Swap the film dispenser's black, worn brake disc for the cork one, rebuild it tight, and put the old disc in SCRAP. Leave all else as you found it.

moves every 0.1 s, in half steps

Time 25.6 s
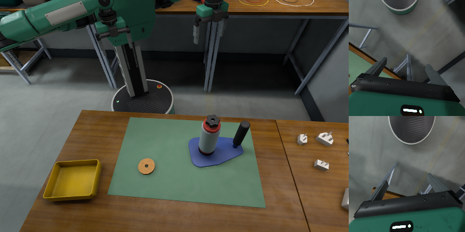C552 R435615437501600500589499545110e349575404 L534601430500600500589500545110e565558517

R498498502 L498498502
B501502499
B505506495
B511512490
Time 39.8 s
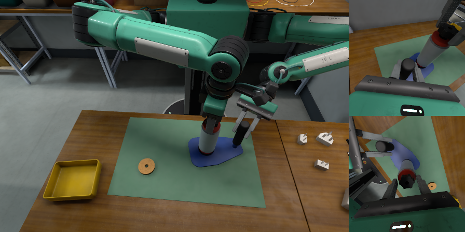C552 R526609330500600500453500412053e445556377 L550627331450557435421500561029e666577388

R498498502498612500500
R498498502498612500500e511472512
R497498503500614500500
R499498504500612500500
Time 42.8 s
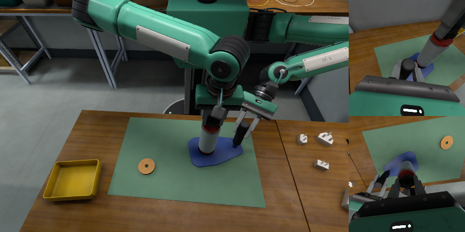C552 R526609330499600499400499495037e447548381 L550627331450557435421500561029e666577388

R499498504504388499500e492534483
R499498504504388499500
R499498504504386499500
R499498504504388499500
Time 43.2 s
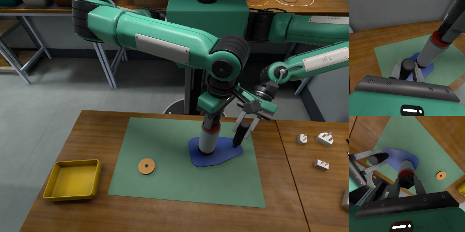C552 R526609330499600499437499422037e445555378 L550627331450557435421500561029e666577388

R498498502504388499500e497528486
R498498502504388499500
R497498503504386499500 L497498503500500500500
R497498503504386499500
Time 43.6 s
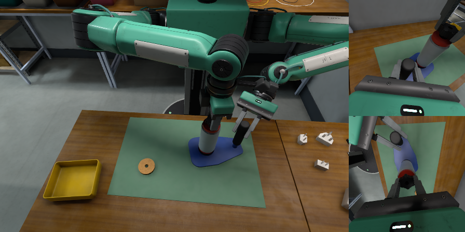C552 R526609330500600498515498401037e444560375 L550627331450557435421500561029e666577388

R498498502504388501500e504526489
R498498502504388501500
R498498502502388502500
R498500502502386502500
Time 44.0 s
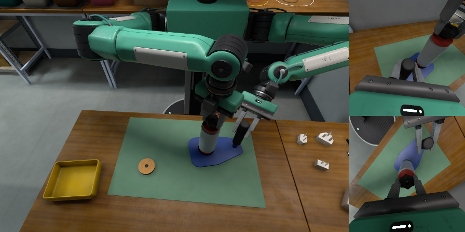C552 R526609330501600499577499436037e443566373 L550627331450558435421500561029e666577388

R498498502502386502500e508520490
R498498502502388502500
R498498502500388502500
R498500502500406502500
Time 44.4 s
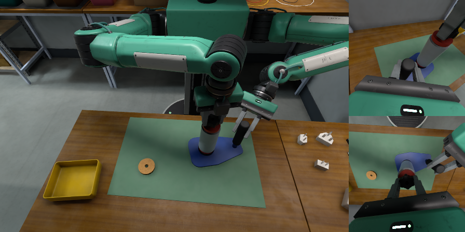C552 R525609330501600500597499524037e443570372 L550627331450558435421500561029e666577388

R500500502500426502500
R500498502500450502500
R500498502500468502516
R500500502498484502500
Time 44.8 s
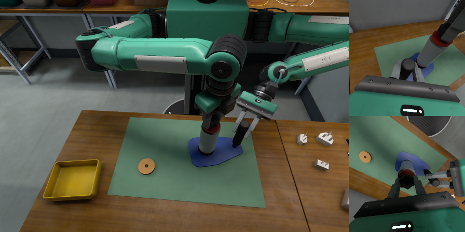C552 R525609330501600500580499561045e443573371 L550627331450557435421500561029e666577388

hold
hold
R497496503500508500500
R498498502500546500500e503488503
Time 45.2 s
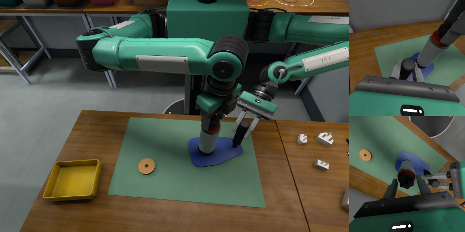C552 R526609330500600500579500561053e444572371 L550627331450557435421500561029e665577388

R498498502500588500500
R498498502500608500500
R497498503498612500500
R497498503498612500500
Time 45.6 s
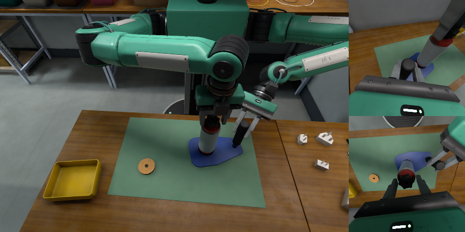C552 R526609330500600500600500493053e444568372 L550627331450558435421500561029e665577388

R497498503500612500500e502476508
R498498502500612500500
R498498502498614500500
R498498502498614500500
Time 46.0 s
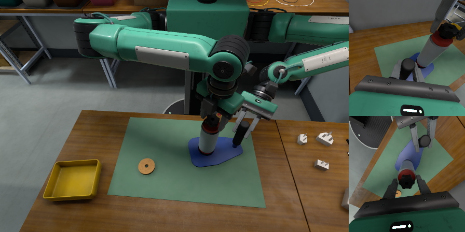C552 R526609330500600500562500421053e444563374 L550627331450557435421500561029e665577388

R497498503498612500500
R497498503500612500500
R498498502500614500500e506474511
R498498502498612500500
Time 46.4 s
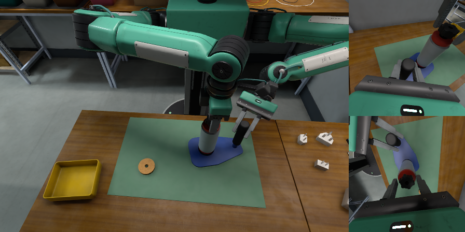C552 R526609330500600501483501401053e445558376 L550627331450557435421500561029e665577388

R498496502498612500500
R498498502498614500500
R498498502498614500500
R497498503498614500500e511470514
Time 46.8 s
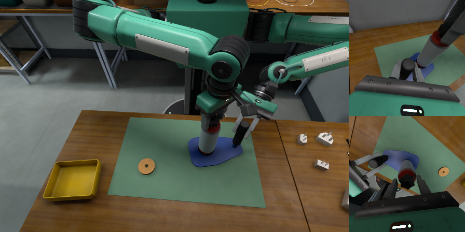C552 R526609330500600500415500447053e446553379 L550627331450557435421500561029e665577388

R497498503498612500500
R498498502500612500500
R498498502500612500500
R497498503498614500500e518466517
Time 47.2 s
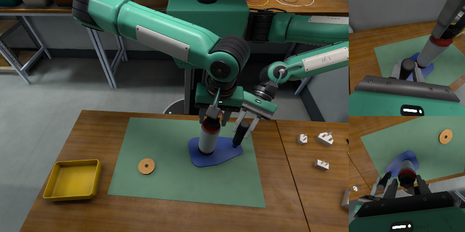C552 R526609330500600500404500527053e448546382 L550627331450558435421500561029e665577388

R497498503498614502500
R498498502500612500500
R498498502500608500500
R497496503500592500500
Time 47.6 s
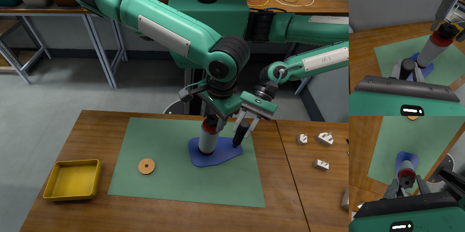C552 R526609330500600500454500589053e452539386 L550627331450557435421500561029e665577388

R498498502498568500500
R498498502500538500500
hold
R497498503
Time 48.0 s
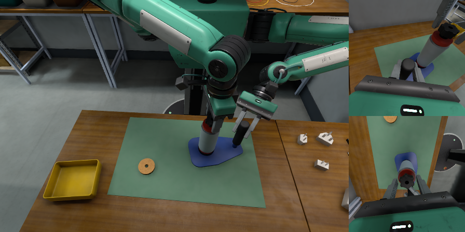C552 R526608330500600500485500599053e454536388 L550627331450557435421500561029e665577388

R497498503500500500471
hold
R498498502
hold
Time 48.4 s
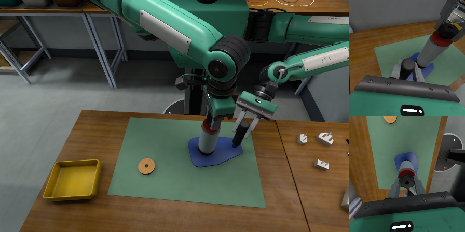C552 R526608330500600500486500599037e454536388 L550627331450557435421500561029e665577388

hold
hold
R498498502500466500500
R498498502500428500500
R498498502500404498500e486528481
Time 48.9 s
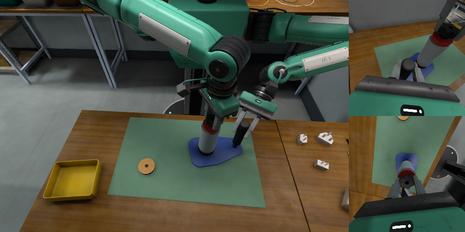C552 R526608330500600500454500589037e452539387 L550627331450558435421500561029e665577388

R499498504500394498500
R499498504500388498500
R499498504502386498500
R499498504502386498500
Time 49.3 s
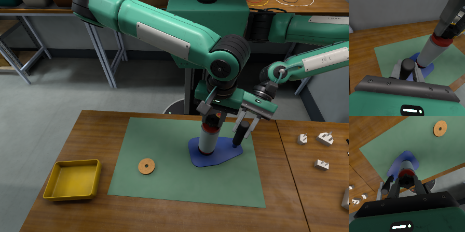C552 R526608330499600500403500526037e449545383 L550627331450558435421500561029e666577388

R499498504502386498500e490536480
R499498504502388500500
R499498504504388499500
R499498504504388499500
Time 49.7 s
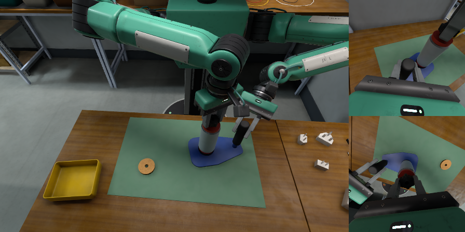C552 R526608330499600499416499446037e446552379 L550627331450558435421500561029e666577388

R499498504504386499500e497532484
R499498504504386499500
R498498502504386499500
R498500502504388499500
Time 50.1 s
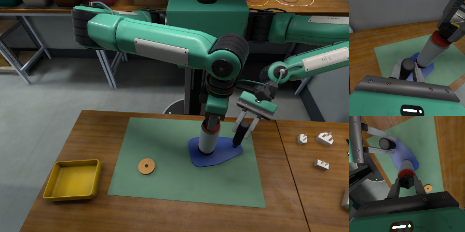C552 R526608330500600499484499401037e444558377 L550627331450558435421500561029e666577388

R498500502504388499500e501526487
R499500504504386499500
R499500504504386501500
R498500502504388501500
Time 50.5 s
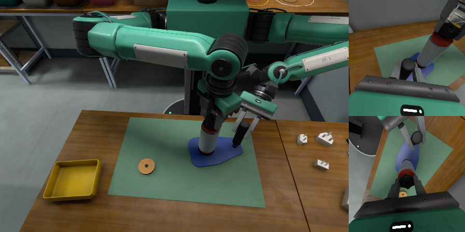C552 R526608330501600499563499422037e443563374 L550627331450558435421500561029e666577388

R498500502504386501500
R498500502502388502500e506520490
R498500502502388502500
R498500502502388502500
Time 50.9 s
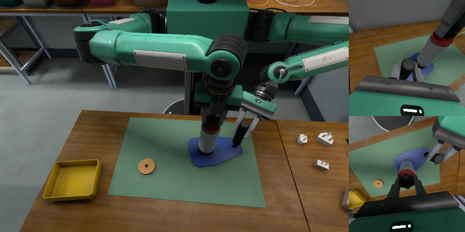C552 R525608330501600499600499494037e443568373 L550627331450558435421500561029e666577388

R498500502503390503500
R500500502501406504500
R500500502500426502500
R500500502500450502500e509502496
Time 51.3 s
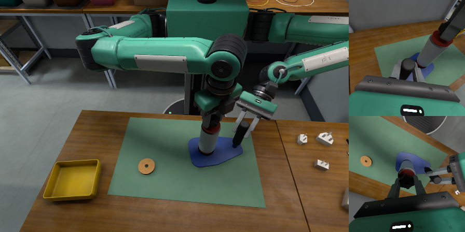C552 R525608330501600500584499554037e443572371 L550627331450558435421500561029e666577388

R500500502500468502516
R500500502500484502500
hold
hold
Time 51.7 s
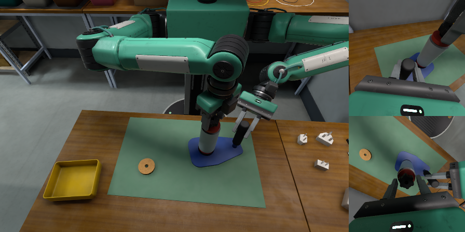C552 R526609330500600500578500563053e444572371 L550627331450558435421500561029e665577388

R497498503500508500500
R497498503498546500500
R498498502498588500500
R499498504500608500500
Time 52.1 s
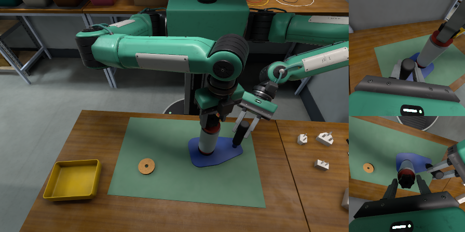C552 R526609330500600500597500524053e444571372 L550627331450558435421500561029e665577388

R498498502500612500500
R497498503498612500500e502476508
R497498503498612500500
R497496503498612500500
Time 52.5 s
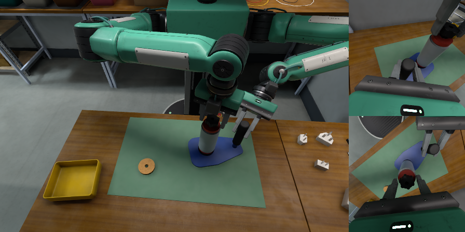C552 R526609330500600500589500454053e444566373 L550627331450558435421500561029e665577388

R498498502500614500500
R498498502500612500500
R498498502498614500500e504476509
R498498502498612500500
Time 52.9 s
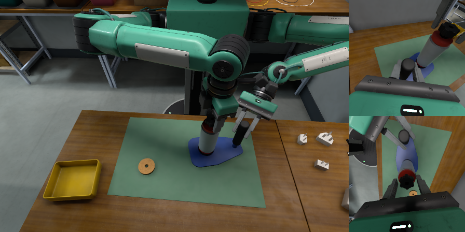C552 R526608330499600500514500401053e444561375 L550627331450558435421500561029e665577388

R498498502498612500500
R497498503498612500500
R497498503498614500500e506472511
R498498502500614500500
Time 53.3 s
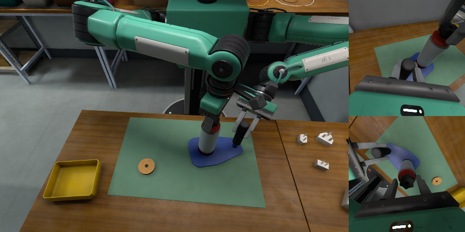C552 R526608330499600500445500417053e445556377 L550627331450557435421500561029e665577388

R498498502500612500500
R498498502498612500500
R497498503498612500500e512468516
R497498503498612500500
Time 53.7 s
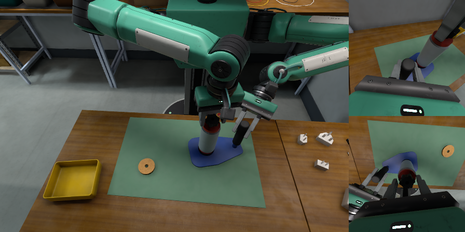C552 R526608330500600500400500495053e447549380 L550627331450557435421500561029e665577388

R498498502498614500500
R498498502500614500500
R498498502500614500500
R498498502498612500500
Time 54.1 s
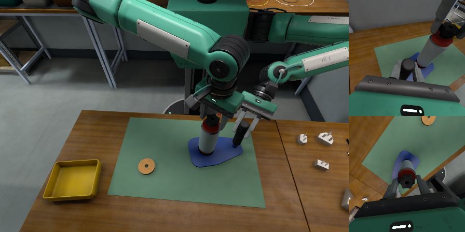C552 R526608330500600500430500572053e450543384 L550627331450557435421500561029e665577388

R497496503498608502500
R497498503500592502500e524472515
R498498502500570500500
R498498502500538500500
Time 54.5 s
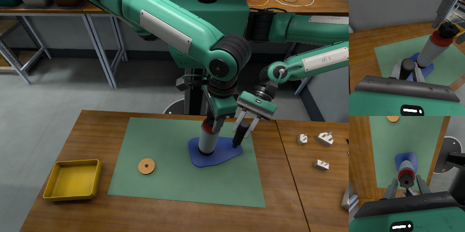C552 R526608330500600500483500599053e454537388 L550627331450557435421500561029e665577388

hold
hold
R498498502500500500471
hold
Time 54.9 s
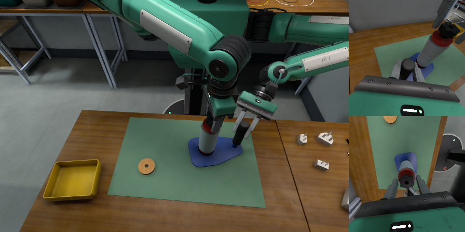C552 R526608330500600501486499599051e454536388 L550627331450557435421500561029e665577388

hold
hold
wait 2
R497498503500464498500
R497498503500428498500
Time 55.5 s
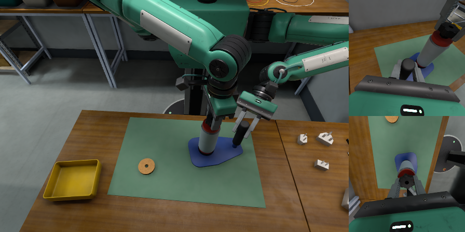C552 R526608330500600500476500597036e453537387 L550627331450558435421500561029e665577388

R498498502500406498500
R498498502500394498500
R498498502502388498500
R498498502502388498500e486534481
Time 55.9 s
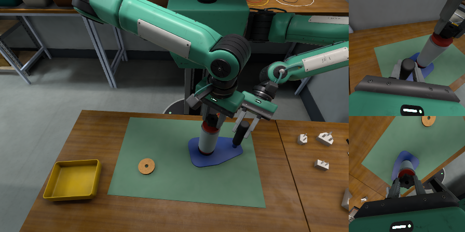C552 R526608330499600500416499554036e449544383 L550627331450558435421500561029e665577388

R498498502502388498500
R498498502502388498500
R498498502503386497500
R498498502504388499500
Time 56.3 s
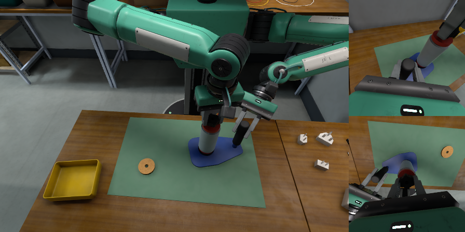C552 R526608330499600499403499474036e446551380 L550627331450558435421500561029e665577388

R500498502504388499500e497530484
R501498504503386497500
R501498504502386500500
R501498504502386500500
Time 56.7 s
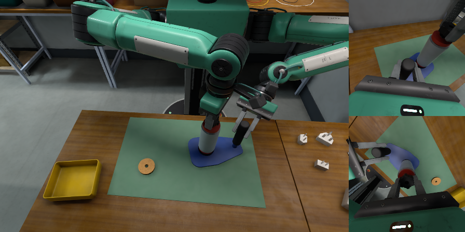C552 R525608330500600499454499411036e445557377 L550627331450558435421500561029e666577388

R501498504504386499500
R501498504504386499500e503528487
R501498504504388499500
R501498504504388501500
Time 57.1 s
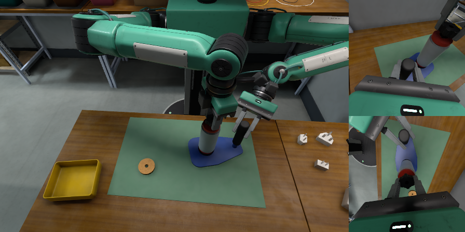C552 R525608330500600499535499406036e443562375 L550627331450558435421500561029e666577388

R501498504502388502500e506524489
R501498506502386502500
R501498506502386502500
R501498504502386502500
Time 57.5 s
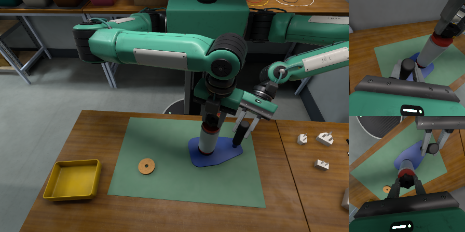C552 R525608330501600499593499463036e443568373 L550627331450558435421500561029e666577388

R501498504503386503500e510516492
R501498504503390503500
R501498504502406502500
R501498504500426502500
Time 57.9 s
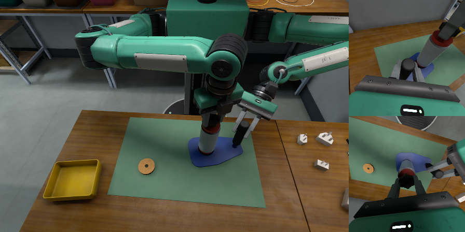C552 R525608330501600500592499539036e443571371 L550627331450558435421500561029e666577388

R499498504500450502500
R499498504500468502517
R499498504500484502500
hold
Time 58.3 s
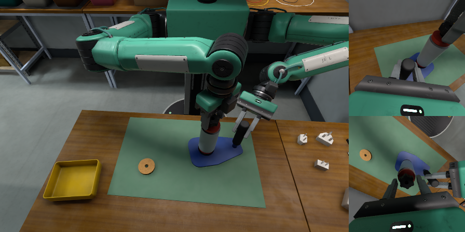C552 R526608330500600500578500562053e444573371 L550627331450558435421500561029e665577388

hold
R498498502500508500500
R498498502500546500500
R498498502500588500500e503486503
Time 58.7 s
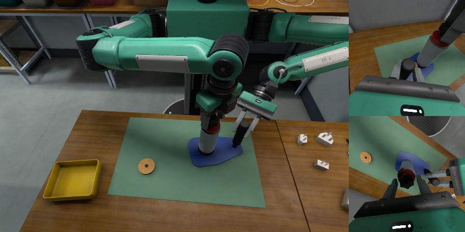C552 R526608330500600500586500551053e444572371 L550627331450558435421500561029e665577388

R498498502498608500500
R497498503498612500500
R497498503500614500500e501480506
R498498502500614500500
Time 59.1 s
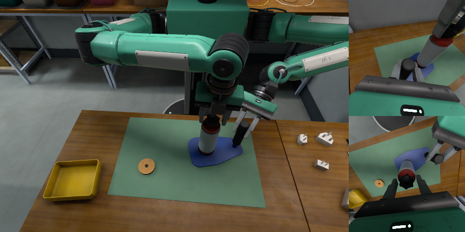C552 R526608330500600500596500473053e444568373 L550627331450558435421500561029e665577388

R498498502498612500500
R498498502498612500500
R497498503498614500500e504478507
R498498502500614500500
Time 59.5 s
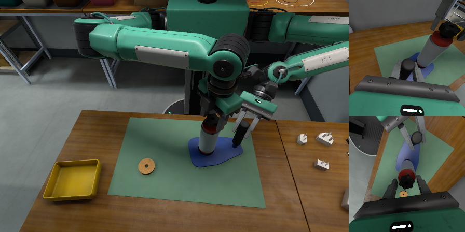C552 R526608330499600500544500410053e444563374 L550627331450557435421500561029e665577388

R498498502500612500500
R498498502498612500500
R497498503498614500500e506472511
R497498503498614500500
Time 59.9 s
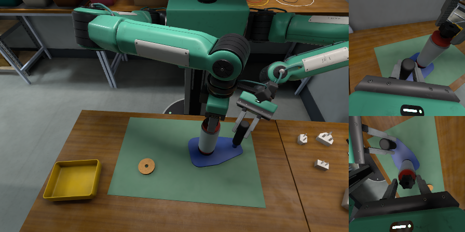C552 R526608330500600500463500407053e445558376 L550627331450557435421500561029e665577388

R498498502498612500500
R498498502498612500500
R498498502500612500500
R497498503500614500500e513470514
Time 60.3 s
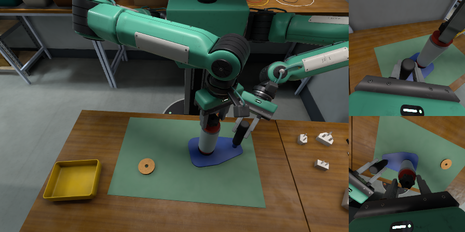C552 R526608330500600500406500465053e446552379 L550627331450557435421500561029e665577388

R498498502498614500500
R498496502498614500500
R497498503500612500500
R497498503500612502500
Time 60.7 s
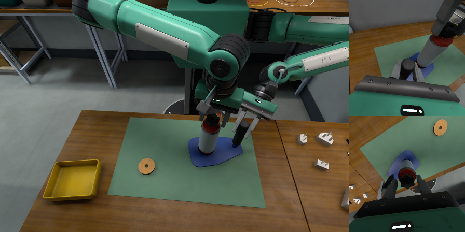C552 R526608330500600500411500546053e448545383 L550627331450557435421500561029e665577388

R498498502498614502500
R498498502498610500500e525466519
R497498503500590500500
R497498503500566500500
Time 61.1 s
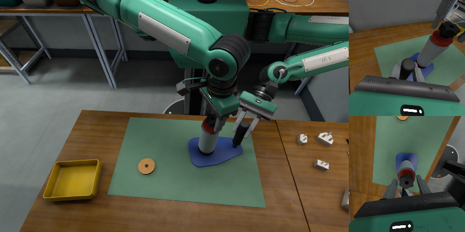C552 R526608330500600500469500595053e452538387 L550627331450557435421500561029e665577388

R498498500500538500500
hold
hold
R497498503498500500471
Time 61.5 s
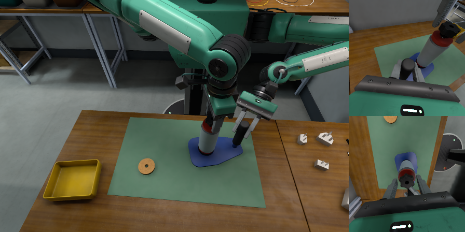C552 R526608330500600501485500599053e454537388 L550627331450557435421500561029e665577388

hold
R498498502
hold
hold
hold
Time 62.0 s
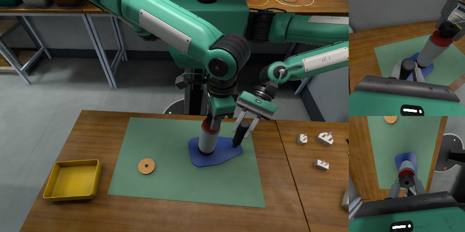C552 R526608330500600500486500599037e454537388 L550627331450557435421500561029e665577388

R498498502500472500500
R498498502502442500500
R498498502502416500500
R498498502502396500500
